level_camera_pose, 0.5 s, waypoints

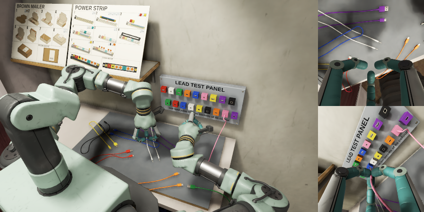R 117 580 747, 28 6 96, -1 100 -6, 2, tips 0 -8 132, 8 5 132, -9 5 132. L -89 657 713, 0 100 0, 92 0 -38, 19, tips 0 17 132, 15 -9 133, -15 -9 132. Base. Camera 799, -3 56 83, 100 6 0
R529645437528506596499600494002t500500500i500500500m500500500 L478664428500600500592500462019t500500500i500500500m500500500 B500500500

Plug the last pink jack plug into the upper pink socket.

R539637453541500591500600500000t500510494i485493487m515494487 Lt500499500
